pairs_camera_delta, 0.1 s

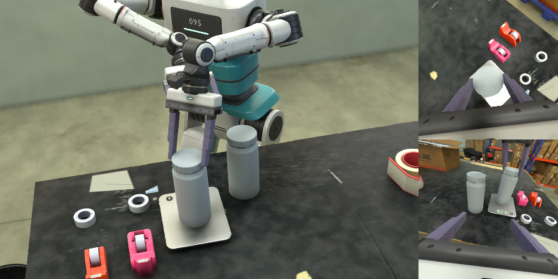R -33 -78 1760, 26 86 -44, -96 20 -18, 122. L -52 45 1469, -10 97 23, -91 -18 38, 79. Camera 1087, -7 -82 -57

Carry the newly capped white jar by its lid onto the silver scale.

R: position x=+0 y=+0 z=+0 | L: position x=+0 y=+7 z=+3 rotation rx=-0.4 ry=+0.0 rz=+0.1 grip=-10
